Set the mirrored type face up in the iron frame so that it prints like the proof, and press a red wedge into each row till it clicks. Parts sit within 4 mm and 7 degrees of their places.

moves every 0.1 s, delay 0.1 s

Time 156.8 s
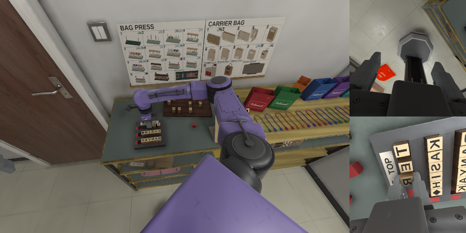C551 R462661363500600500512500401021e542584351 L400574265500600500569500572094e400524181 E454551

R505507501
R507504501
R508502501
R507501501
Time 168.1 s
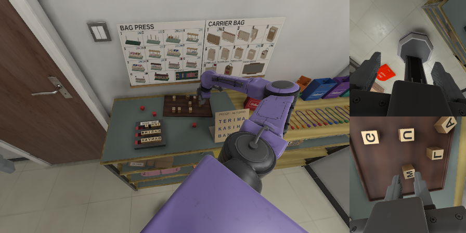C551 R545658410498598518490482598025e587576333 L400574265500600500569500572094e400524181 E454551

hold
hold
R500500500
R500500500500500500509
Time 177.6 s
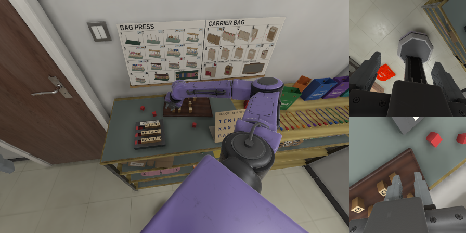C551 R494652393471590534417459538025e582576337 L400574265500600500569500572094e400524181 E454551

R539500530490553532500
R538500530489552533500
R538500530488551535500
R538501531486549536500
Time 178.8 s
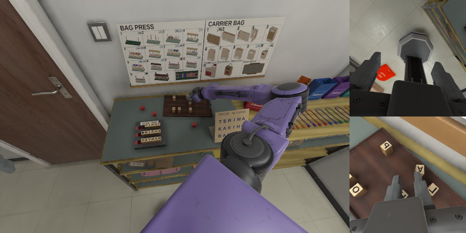C551 R525655421451566557569489572025e590575329 L400574265500600500569500572094e399524181 E454551

hold
hold
hold
R500500500500500500500
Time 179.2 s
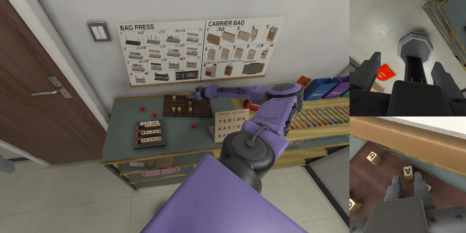C551 R528656424450564558576500565025e590576330 L400574265500600500569500572094e399524181 E454551

hold
hold
R496505504
R491510508
R487515512500501500500
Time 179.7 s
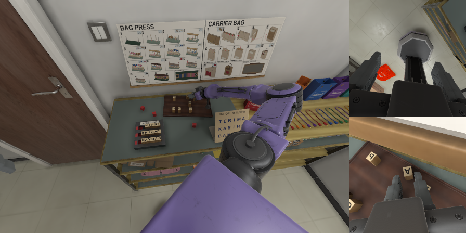C551 R527657425450564558576500565025e588577331 L400574265500600500569500572094e399524181 E454551

R486517515
R487517515
R489515513
R493511509
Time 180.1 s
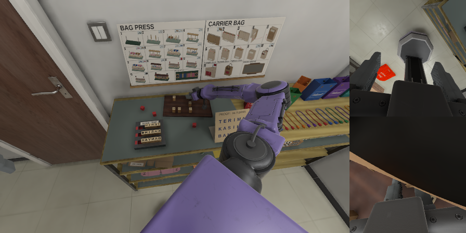C551 R523662429451564559577500564025e582578336 L400574265500600500569500572094e400524181 E454551

R496506505
hold
hold
hold
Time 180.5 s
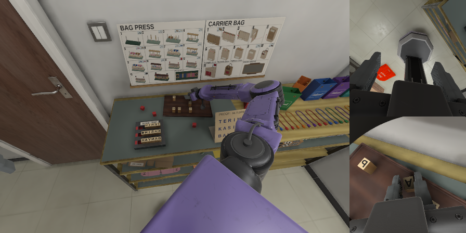C551 R522664431451564559577500564025e580579338 L400574265500600500569500572094e399524181 E454551

hold
R500500500500500500475
hold
hold
hold
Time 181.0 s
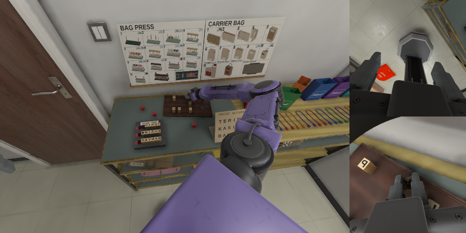C551 R522664431451564559577500564017e580579338 L400574265500600500569500572094e399524181 E454551

R501499499
R505494495
R509487489
R516479481
R518472473e534490470
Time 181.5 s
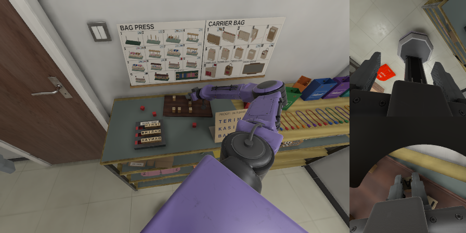C551 R524661428451564559577500564017e584578335 L400574265500600500569500572094e400524181 E454551

R511468464499499499500e536488466
R498466456499497499500e534487466
R482472449499496498500
R470482443499495497500
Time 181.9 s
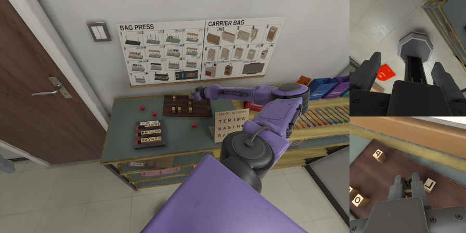C551 R525652417450565557576500565017e594574325 L400574265500600500569500572094e399524181 E454551

R464492439499494497500
R463500436499494498500
R466506434499493499500
R470510433499493500500
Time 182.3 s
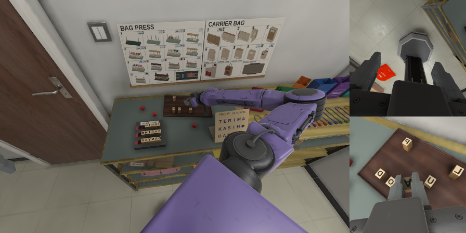C551 R515651398449568553572499570017e599574319 L400574265500600500569500572094e399525181 E454551

R475514433500492501500
R478518434501492502500
R483521439501492503500
R486522446501493503500e510527475
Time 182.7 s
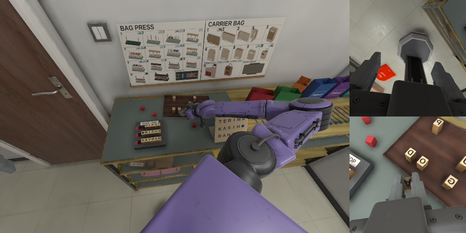C551 R508656379444567550566499575017e602579313 L400574265500600500569500572094e399525181 E454551

R489521455501494503500e508529475
R491518465501495503500e506529476
R493512477e504520483
R496507487e501513490
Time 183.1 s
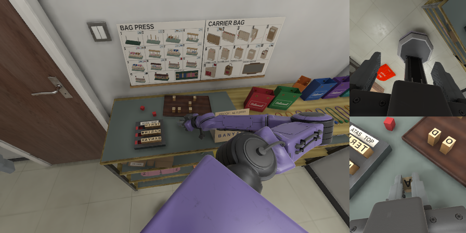C551 R505661367440564547562500579017e604587306 L400574265500600500569500572094e399524181 E454551

Re501504496
hold
hold
hold
R500504500
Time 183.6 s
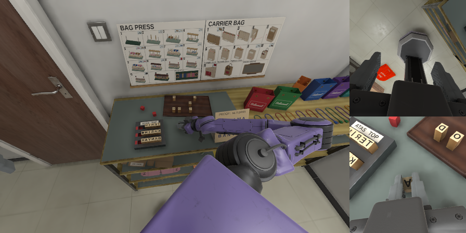C551 R505662365439564547561500579017e604588305 L400574265500600500569500572094e399524181 E454551

R500508500e499509497
R500510500e499511496
R501509500e499511495
R500506500e499508497
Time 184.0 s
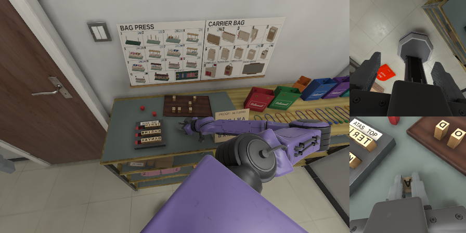C551 R505664365439564547561500579017e604591304 L400574265500600500569500572094e399524181 E454551

Re500504498
hold
R500501500
hold
hold
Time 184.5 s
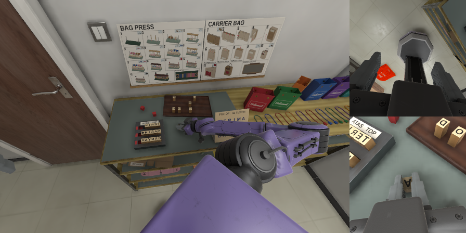C551 R505665366439564547561500579017e604592303 L400574265500600500569500572094e399524181 E454551

R500501500500500500514
hold
hold
hold
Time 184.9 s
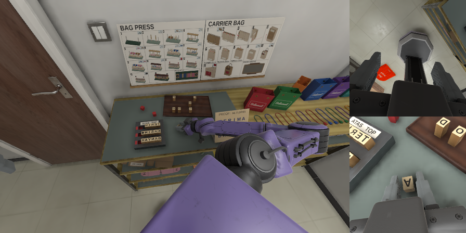C551 R505665365439564547561500579031e604592303 L400574265500600500569500572094e399524181 E454551

R500495500e501498499
R500486500e503495496
R501479500495503500500e504490497
R501476501487509500500
R502479501477518499500
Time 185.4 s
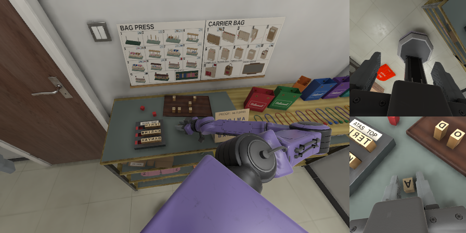C551 R505661366440565547562501578031e605590303 L400574265500600500569500572094e399524181 E454551

R502484501468526499500
R502490501462534498500
R502494500460539497500
R503497499461543495500
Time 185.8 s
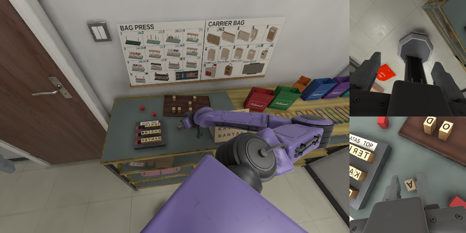C551 R506657366452579538580522555031e603587310 L400574265500600500569500572094e399524181 E454551

R503500499463546492500
R503502499465548490500
R503505499468549488500
R502506499472549487500
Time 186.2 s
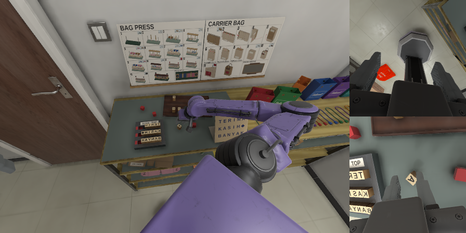C551 R507657366472594522596528503031e595582323 L400574265500600500569500572094e399524181 E454551

R502507499477546486500
R502508498481540486500
R502508498486533487500
R501506499490524490500
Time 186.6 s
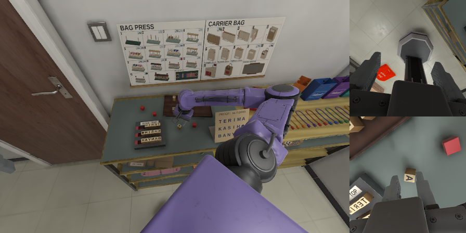C551 R507659366493600506588509454031e585577335 L400574265500600500569500572094e400524181 E454551

R500503500495515494500
R500501500
hold
hold
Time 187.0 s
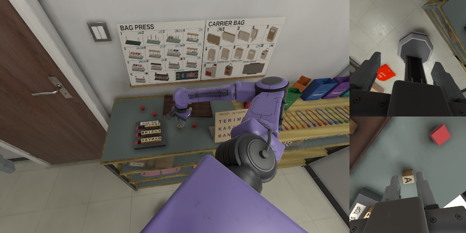C551 R508660365500600500580500439031e581575337 L400574265500600500569500572094e400524181 E454551

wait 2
R499501501
R498502501500501500500
R498505501
R499508501
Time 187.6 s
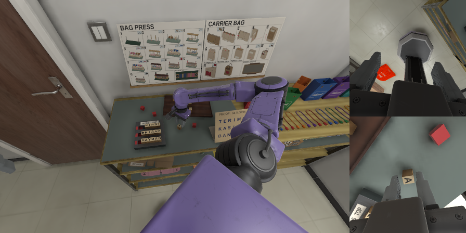C551 R507661366500600500579500439031e580575338 L400574265500600500569500572094e399524181 E454551

R500512500
R500514500
R500514499
R500512500
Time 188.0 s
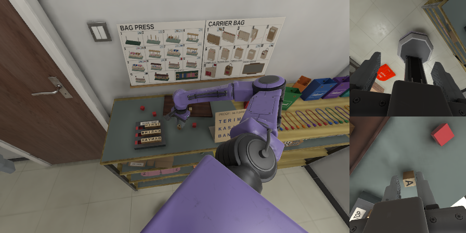C551 R507664366500600500579500438031e579575339 L400574265500600500569500572094e399524181 E454551

R500508500
hold
hold
hold
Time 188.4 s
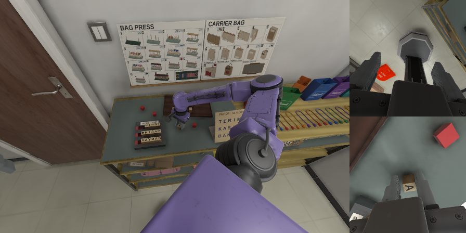C551 R507666366500600500579500438031e578575340 L400574265500600500569500572094e399524181 E454551

R500500500
hold
R500500500500500500469
hold
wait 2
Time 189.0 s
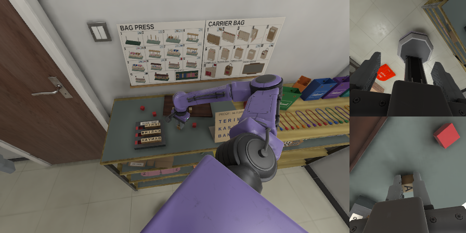C551 R507667366500600500579500438021e578575340 L400574265500600500569500572094e399524181 E454551

R500499500
R499492500500499500500
R497484500500496500500
R488479499500486500500
R478477498500475500500
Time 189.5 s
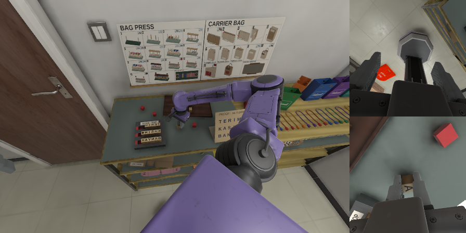C551 R506663366500600500581500441021e579575339 L400574265500600500569500572094e399524181 E454551

R467478497500462500500
R459478497500453500500
R455479497499447500500e465488518
R453481496499444500500e463488517
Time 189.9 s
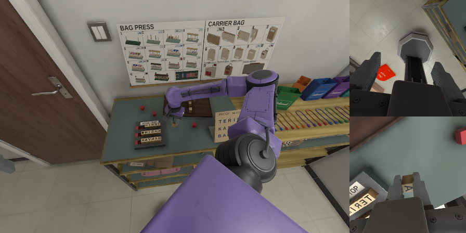C551 R496657365500600500598500480021e571571344 L400574265500600500569500572094e400524181 E454551

R452483496500443500500e460490516
R451484496500442501500e457492515
R450487496500442501500
R450489496500442501500
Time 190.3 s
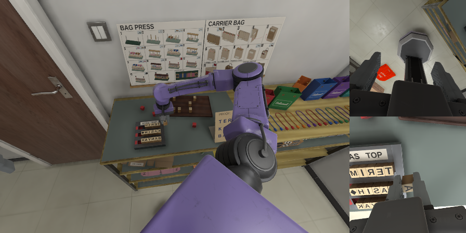C551 R481652364500600500592500538021e559568348 L400574265500600500569500572094e399524181 E454551

R450493496500443500500
R451495496500443500500e455500507
R451497496500443500500e456504505
R453500496500444501500e459508503
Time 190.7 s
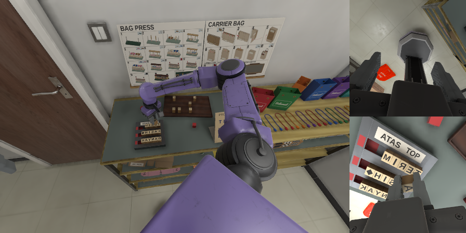C551 R467650363501600500555500583021e545568351 L400574265500600500569500572094e399525181 E454551

R458505497500447501500e462509501
R463510497500452501500e465511500 Le502499500
R470512498500460501500e471511499
R476511498501468500500e476511499
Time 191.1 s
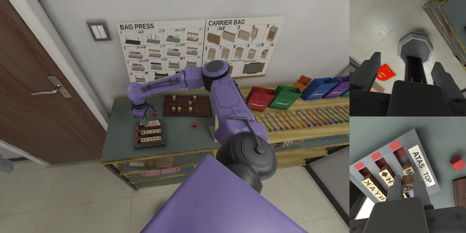C551 R455651362500600499506501600021e534570351 L400573265500600500569500572094e400524181 E454551

R485508499501479501500e486507499
hold
R497502500500495500500
hold
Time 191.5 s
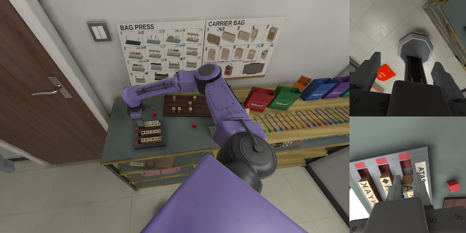C551 R451654362500600500488500599021e530572351 L400574265500600500569500572094e400524181 E454551

hold
R500500500500500500500
R500501500
R500505499
R500509498500500501500
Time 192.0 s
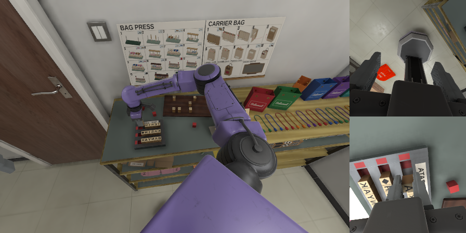C551 R451654362500600500488500599021e530572351 L400574265500600500569500572094e400524181 E454551

R500513498
R500515499
R500515499
R500514500
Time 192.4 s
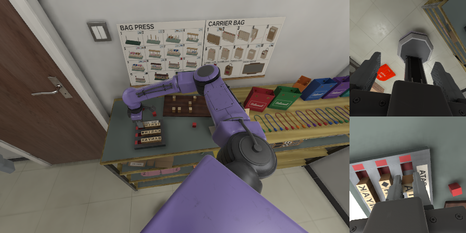C551 R451658362499600500487500599021e529574351 L400574265500600500569500572094e400524181 E454551

R500512500
R501511500
R502509500
R502507500
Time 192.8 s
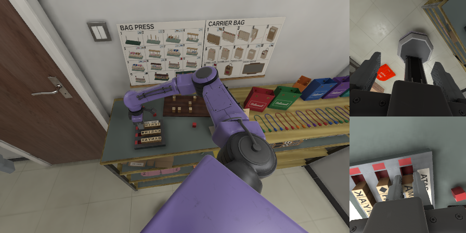C551 R451661362499600500487500599021e528575351 L400574265500600500569500572094e400524181 E454551

R502504500
hold
R501501500
hold
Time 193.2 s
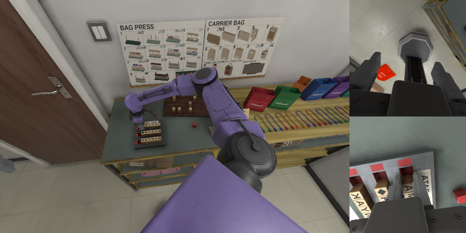C551 R451663362499600500488500599021e528575351 L400574265500600500569500572094e400524181 E454551

hold
R500500500500500500510
hold
R500500500
hold
